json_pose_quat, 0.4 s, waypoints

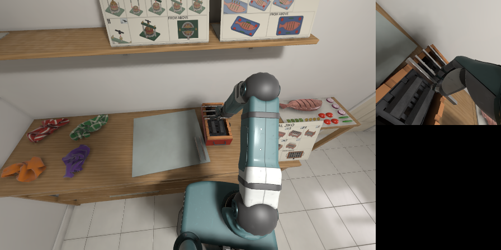R 641 41 172, 2 -9 -100, 99 17 0, 5, tips 15 37 124, 21 56 125, 4 57 125. Base. Head 7 55. Camera 12 182 953, 57 7 -82, 12 -99 0
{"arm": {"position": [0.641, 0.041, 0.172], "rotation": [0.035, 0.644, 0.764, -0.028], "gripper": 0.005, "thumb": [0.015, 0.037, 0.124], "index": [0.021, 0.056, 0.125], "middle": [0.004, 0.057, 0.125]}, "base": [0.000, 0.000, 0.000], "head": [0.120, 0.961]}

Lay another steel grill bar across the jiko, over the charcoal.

{"arm": {"position": [0.640, 0.041, 0.153], "rotation": [0.035, 0.640, 0.767, -0.034], "gripper": 0.000, "thumb": [0.016, 0.048, 0.120], "index": [0.020, 0.050, 0.122], "middle": [0.004, 0.054, 0.124]}}
